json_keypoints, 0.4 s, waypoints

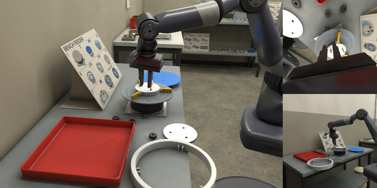R 537 256 145, 10 -21 -97, 99 13 7, 20. Camera 216 1001 479, 37 -83 -42, -91 -42 1
{"arm": {"points": [524.8, 282.1, 261.7, 517.0, 253.8, 143.6, 556.3, 258.9, 146.5]}}

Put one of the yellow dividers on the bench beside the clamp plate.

{"arm": {"points": [579.6, 250.7, 227.3, 559.8, 254.3, 107.4, 598.7, 246.3, 107.3]}}
